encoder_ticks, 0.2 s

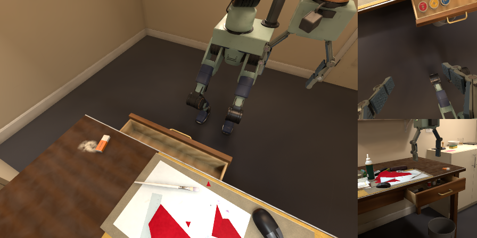R joints -26 23 3 88 -1 69 28, 485 236 333, 1 0 -100, 1 -100 0, 115. Torso joints 241. Camera 974 160 638, -55 -29 -78, -47 89 0
1757,2308,2077,3047,2033,2834,2367,115,241

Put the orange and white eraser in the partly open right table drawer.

1790,2299,2069,3076,2027,2786,2319,75,241
